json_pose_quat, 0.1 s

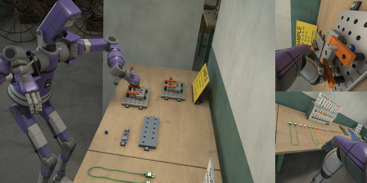R 375 -406 318, 0 0 -100, 92 -38 0, 96, tips 15 -12 123, 21 106 124, 4 106 125, -13 107 122. L 439 420 81, -21 65 -73, -94 -34 -3, 11, tips 14 -27 124, 15 -63 126, 7 -44 67, -10 -41 60. Base. Camera 1193 -1091 954, -38 79 -48, 88 47 7
{"right": {"position": [0.375, -0.406, 0.318], "rotation": [0.001, -0.831, -0.556, -0.002], "gripper": 0.096, "thumb": [0.015, -0.012, 0.123], "index": [0.021, 0.106, 0.124], "middle": [0.004, 0.106, 0.125], "ring": [-0.013, 0.107, 0.122]}, "left": {"position": [0.439, 0.420, 0.081], "rotation": [0.221, -0.763, 0.532, 0.293], "gripper": 0.011, "thumb": [0.014, -0.027, 0.124], "index": [0.015, -0.063, 0.126], "middle": [0.007, -0.044, 0.067], "ring": [-0.010, -0.041, 0.060]}, "base": [0.000, 0.000, 0.000]}

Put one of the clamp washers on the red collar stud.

{"left": {"gripper": 0.000, "thumb": [0.014, -0.030, 0.123], "index": [0.015, -0.060, 0.125], "ring": [-0.010, -0.042, 0.060]}}
